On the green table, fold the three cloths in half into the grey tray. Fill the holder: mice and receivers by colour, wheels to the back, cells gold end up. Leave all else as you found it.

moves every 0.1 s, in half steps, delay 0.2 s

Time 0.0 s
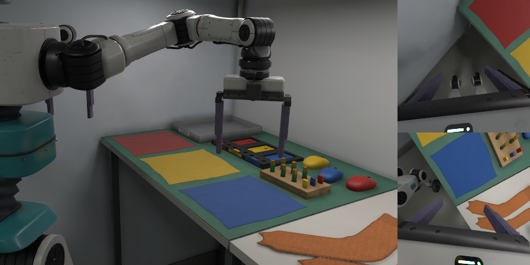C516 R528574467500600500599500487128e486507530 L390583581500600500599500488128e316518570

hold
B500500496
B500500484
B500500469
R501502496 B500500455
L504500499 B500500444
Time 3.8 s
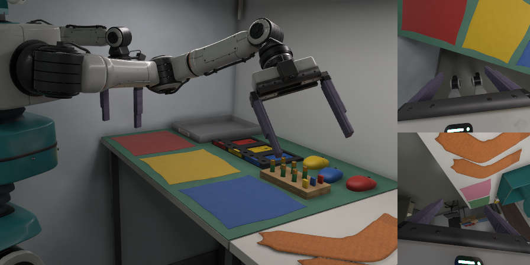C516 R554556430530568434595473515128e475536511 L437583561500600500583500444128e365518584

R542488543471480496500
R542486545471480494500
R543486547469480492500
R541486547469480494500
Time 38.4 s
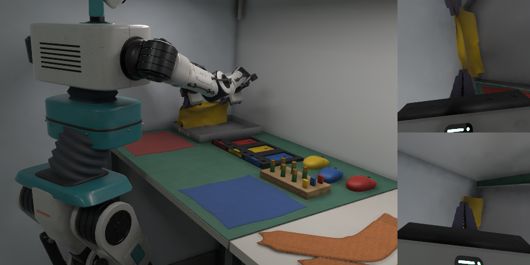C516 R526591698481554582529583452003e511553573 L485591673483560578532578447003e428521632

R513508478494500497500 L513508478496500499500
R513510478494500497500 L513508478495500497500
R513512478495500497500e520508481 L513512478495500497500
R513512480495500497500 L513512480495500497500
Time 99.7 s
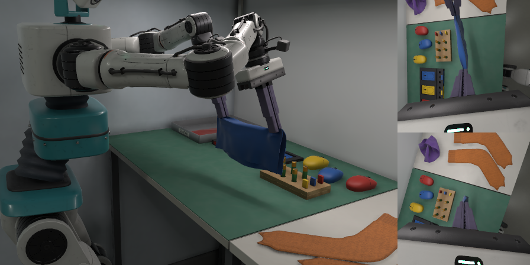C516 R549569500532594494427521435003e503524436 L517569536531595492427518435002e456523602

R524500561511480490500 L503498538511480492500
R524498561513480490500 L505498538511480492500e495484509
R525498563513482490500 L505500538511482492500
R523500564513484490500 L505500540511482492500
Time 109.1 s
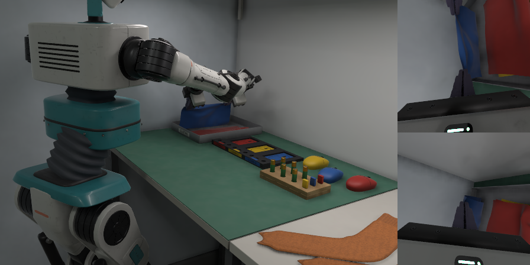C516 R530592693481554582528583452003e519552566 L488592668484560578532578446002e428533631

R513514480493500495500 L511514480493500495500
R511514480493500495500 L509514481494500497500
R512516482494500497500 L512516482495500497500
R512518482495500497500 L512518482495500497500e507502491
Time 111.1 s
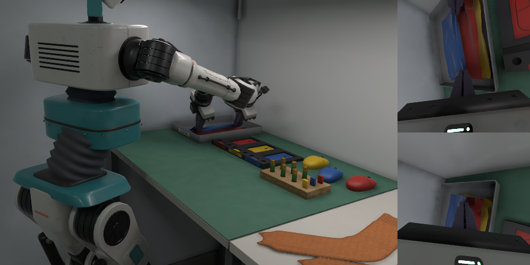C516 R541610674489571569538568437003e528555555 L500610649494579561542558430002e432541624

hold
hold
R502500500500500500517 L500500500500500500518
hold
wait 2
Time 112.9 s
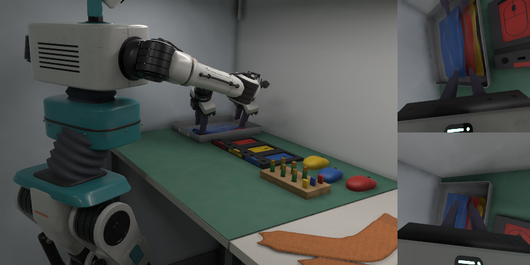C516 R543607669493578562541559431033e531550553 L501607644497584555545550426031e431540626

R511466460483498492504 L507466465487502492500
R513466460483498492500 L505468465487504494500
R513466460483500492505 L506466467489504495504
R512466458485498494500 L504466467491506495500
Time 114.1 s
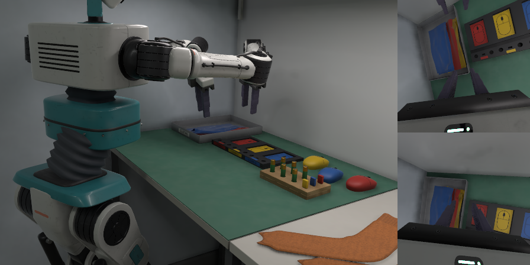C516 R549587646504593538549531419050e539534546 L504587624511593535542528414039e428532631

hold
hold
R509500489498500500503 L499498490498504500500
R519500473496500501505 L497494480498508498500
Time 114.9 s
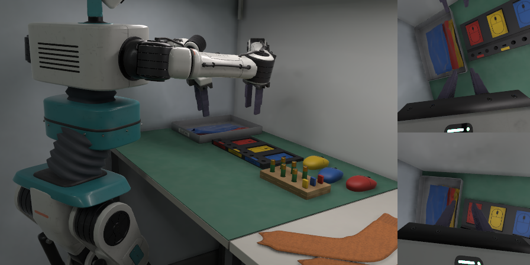C516 R553587640504594534549528418050e541534543 L503586620514593533538525411039e427532632

R548500425488498502500 L489484447494520499500
R546500425488496502505 L487486449492520497500
R547500427488496500500e511488462 L487488449492520497500e497498505
R549500427488498500504 L487490449492520499500e498494502
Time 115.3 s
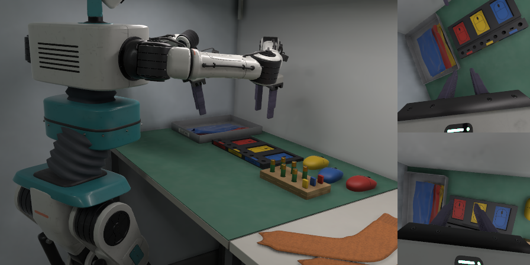C516 R563587624503596526550521416064e544533534 L501582610520595526524520405039e425532633

R548500425488498502500 L487490447492520499500
R549502427488498502504 L485492448492520501500
R549504429490498499500 L483494448492518501500
R549510427490498499505 L483494446490518501500
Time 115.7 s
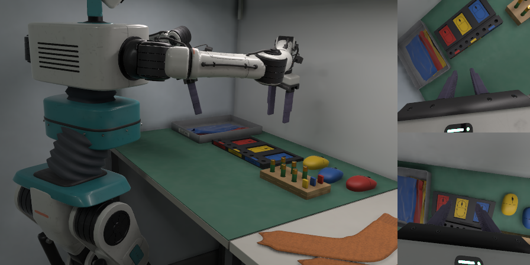C516 R573587607501598518552514416073e546532526 L497580598525595516509514401039e424532635

R549514427488498502500 L485494446490520501500
R547514429488498502504 L483494446492520501500
R547518429490498499500 L481496446492520501500
R547520429490498499503e501496476 L481496446492520501500
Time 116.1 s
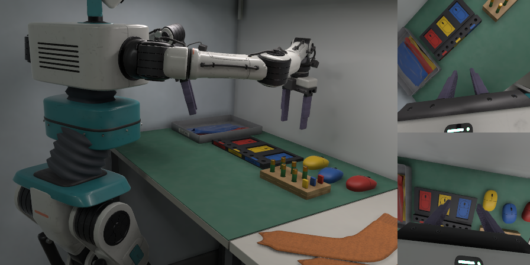C516 R584589591500600510554508416082e547531519 L494578587526596506495508400039e425533634

R542518438492498499500 L484498454492516501500
R534512451494498499500 L487498463494512501500
R525510462494500501500 L490500471496510501500
R517508476496500501500 L493500479496508501500
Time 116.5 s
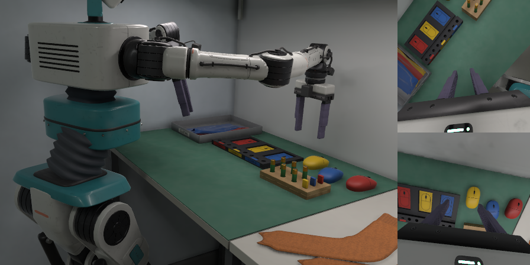C516 R593593576500600503555502417089e547531515 L489577575526597497480502402039e426535632

R509504489 L497500490
hold
hold
hold
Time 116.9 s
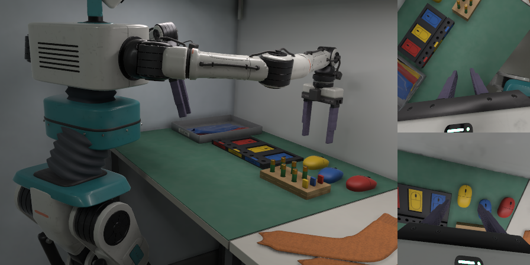C516 R597595570500600500556500417089e547532514 L488577571525597493475500403039e427536632

hold
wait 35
R502510500
R504522499500502500495
R504536501
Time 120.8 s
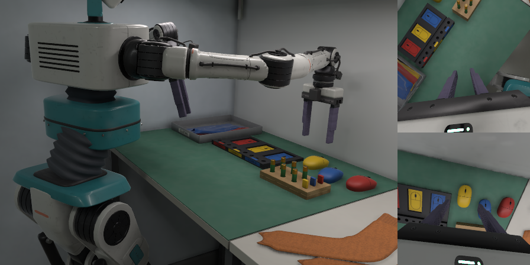C516 R597595570500600500556500417089e547531514 L488577571525597493475500403039e427536632

R504544501500500500492
R504552501
R504556501500502498500
R502552500
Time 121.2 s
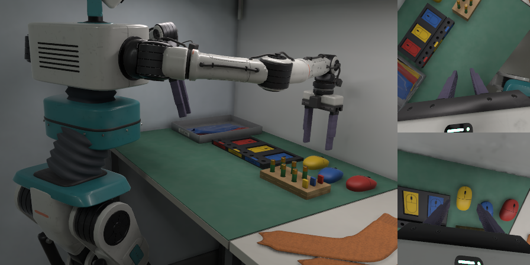C516 R598602570500600500555500417081e547534515 L488577571525597493475500403039e427536632

R500544500500500500497
R500532500
R500522500
R500510500
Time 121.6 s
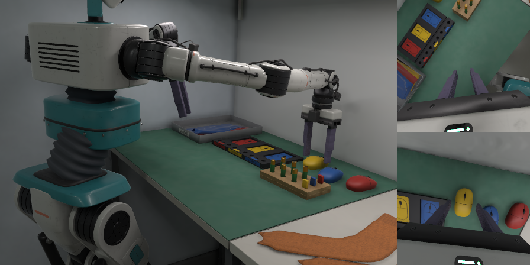C516 R599613570500600500555500416078e547539516 L488577571525597493475500403039e427536632

hold
hold
R500500500500500500496
hold
hold
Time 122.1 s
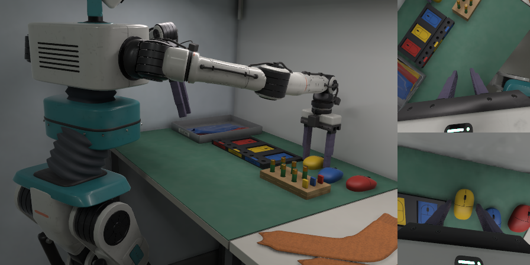C516 R599616570500600500555500416078e546540517 L488577571525597493475500403039e427536632

hold
R500500500500500500496
hold
R500500500500500500496
hold
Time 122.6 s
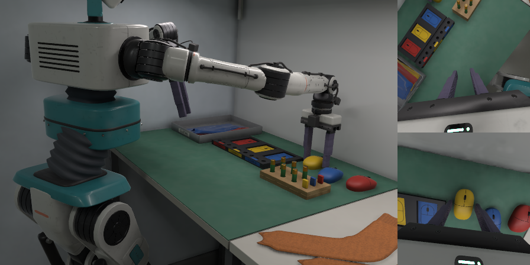C516 R599616570500600500555500416071e546540517 L488577571525597493475500403039e427536632

R500500500500500500495
hold
R500500500500500500496
hold
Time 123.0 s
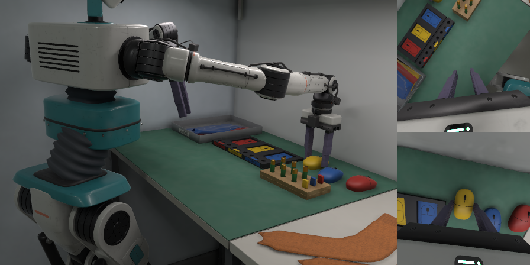C516 R599616570500600500555500416062e546540517 L488577571525597493475500403039e427536632

R500500500500500500496
hold
R500500500500500500496
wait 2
R500490500
R498478502
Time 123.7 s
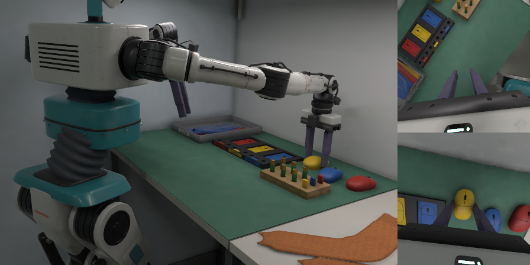C516 R599616570500600500555500416057e546540517 L488577571525597493475500403039e427536632

R491466507500500500506
R484462514e501480492
R471466524e501480494
R458472536
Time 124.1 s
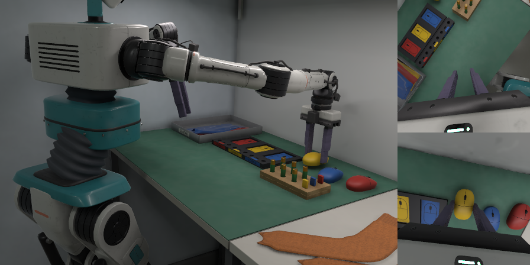C516 R598612571500600500555500416057e547539516 L488577571525597493475500403039e427536632

R455480540500502500500
R453484543
R451488543500502502500
R451492541
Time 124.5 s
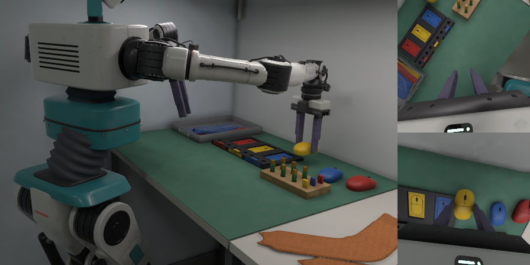C516 R590606578501600500554499416057e547536516 L488577571525597493475500403039e427536632

R453496541
R453498543500502500500
R451500543
R451504543
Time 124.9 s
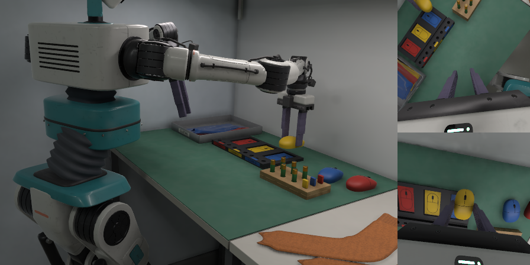C516 R579604587500600500553500415057e547536520 L488577571525597493475500403039e427536632

R453506541500502502500e493502525
R453506541e494500527
R451510543e492504529
R455514540e492506527
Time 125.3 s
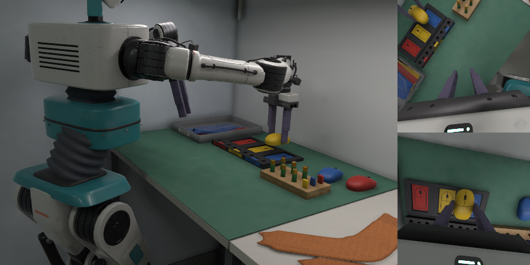C516 R570604596500600500552500415057e546537526 L488577571525597493475500403039e427536632

R466518531502502500500
R477524521
R487524510500500500500
R495520505
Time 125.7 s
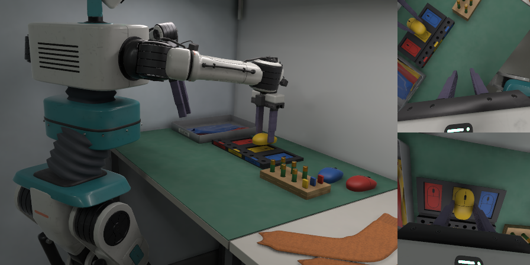C516 R559608606500600500551500414057e544538532 L488577571525597493475500403039e427536632

R498512502
hold
hold
hold
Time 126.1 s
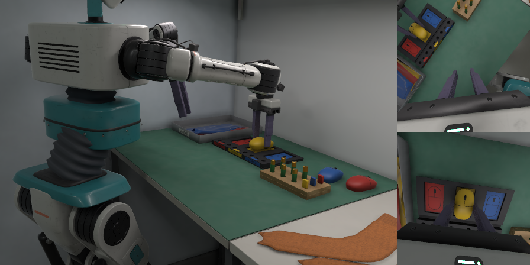C516 R558612607500600500551500414057e543540534 L488577571525597493475500403039e427536632

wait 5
R500504500
R500506500
R500508500
R500508500
R500508500
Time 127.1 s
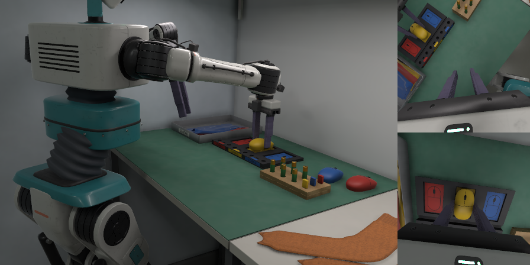C516 R558613607500600500551500414057e543541534 L488577571525597493475500403039e427536632

R500508500
R500508500
R500508500
hold
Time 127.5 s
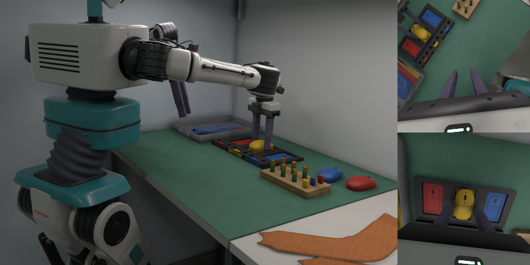C516 R558615607500600500551500414057e543541534 L488577571525597493475500403039e427536632

hold
R500500500
hold
hold
hold
R500500500500500500515
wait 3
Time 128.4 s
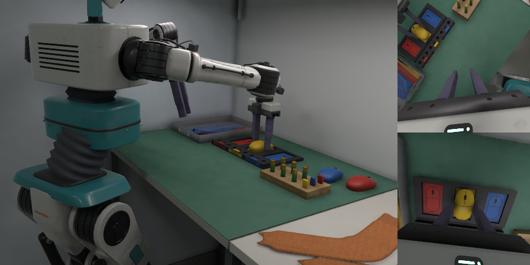C516 R558615607500600500551500414057e543542534 L488577571525597493475500403039e427536632

hold
R500494500
R500482498500500500503
R500466498
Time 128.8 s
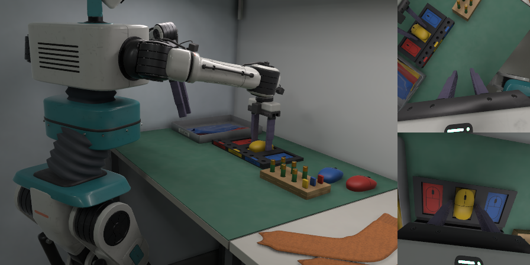C516 R558615607500600500551500414072e543542534 L488577571525597493475500403039e427536632

R503452495
R513450480500498500500
R525456460500496500500
R535466449500496500500
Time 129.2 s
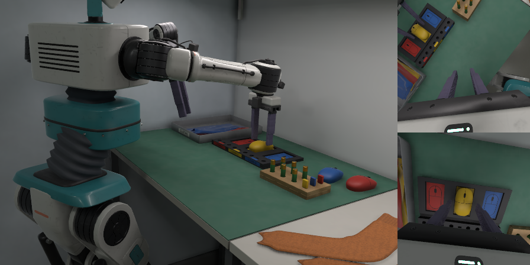C516 R558608607500600500551500414075e544539533 L488577571525597493475500403039e427536632

R541482444498494500500
R545494441498492500500
R544498440500494500500
R545500441500494500500
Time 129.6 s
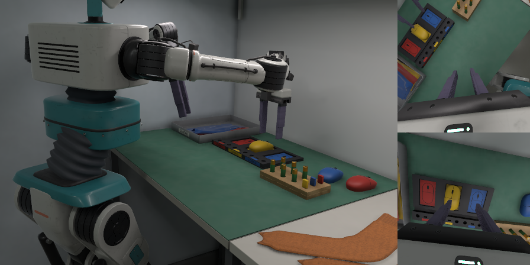C516 R564601598501600500554500416075e546536523 L488577571525597493475500403039e427536632

R545500441500494500500e505490459
R547500443500494500500e503488459
R547500443500492500500
R547502441498492500500
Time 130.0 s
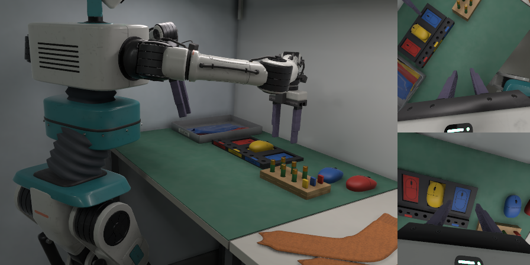C516 R575600583500600500558500419075e547535513 L488577571525597493475499403039e427536632

R545500441498494500500
R544500440500494500500
R544500440500494500500
R544500440500494500500
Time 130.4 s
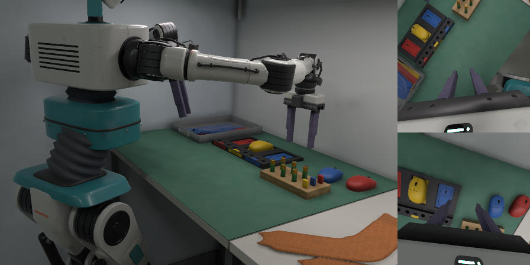C516 R585600570500600500563500422075e547534505 L488577571525597493475499403039e427536632

R542500440500494500500
R540506438500494498500
R538514440500494498500
R533528447500494500500
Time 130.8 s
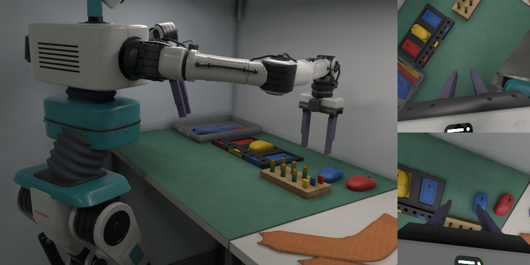C516 R594600556499600501567501425075e546533498 L488577571525597493475500403039e427536632

R526544456
R517552474498498498500
R507550489
R502542498
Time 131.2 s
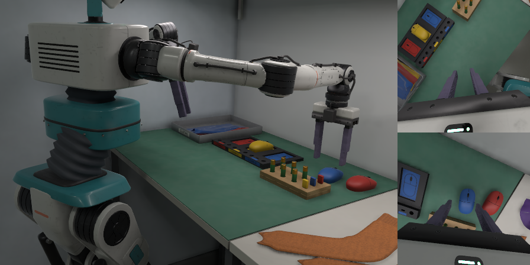C516 R602607544499600501570501428075e545534494 L488577571525597493475500403039e427536632

R500530500
R500518500
hold
hold
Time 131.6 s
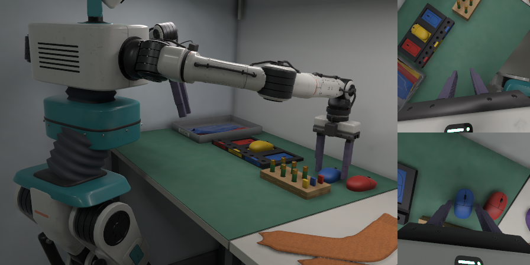C516 R602616543500600500570500429075e545537495 L488577571525597493475500403039e427536632

R500500502500500500496
hold
hold
hold
R500500500500500500496
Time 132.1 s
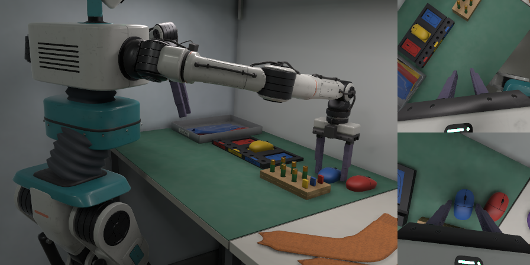C516 R602617543500600500570500429075e545537496 L488577571525597493475500403039e427536632

hold
R500500500500500500495
hold
R500500500500500500496
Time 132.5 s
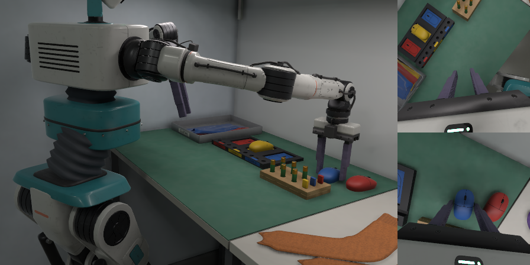C516 R603617543500600500570500429067e545537496 L488577571525597493475500403039e427536632

hold
R500500500500500500496
hold
R500500500500500500496
hold
